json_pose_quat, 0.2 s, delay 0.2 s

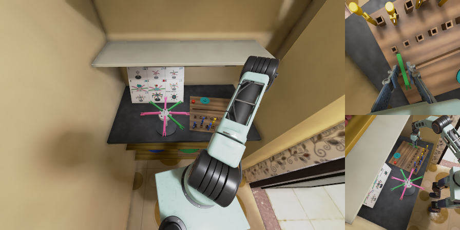R 446 -469 48, 0 0 -100, 45 89 0, 28. Camera -8 119 753, 59 -13 -80, -22 -98 0
{"arm": {"position": [0.446, -0.469, 0.048], "rotation": [0.000, 0.234, 0.972, -0.001], "gripper": 0.028}}

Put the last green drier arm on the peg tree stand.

{"arm": {"gripper": 0.006}}
